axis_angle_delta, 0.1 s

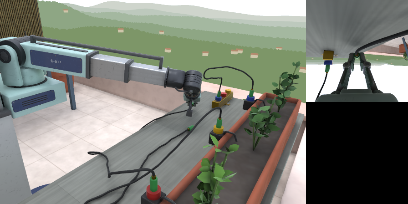R 536 -553 47, 65 32 -69, -44 90 0, 14. Base. Camera -373 -1021 477, 73 56 -39, 61 -79 1

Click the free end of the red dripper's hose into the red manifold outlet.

position: 0.5 2.6 4.0; rotation: -0.45 0.89 0.10 10.8; gripper: 0.0
base: 0.0 0.0 0.0
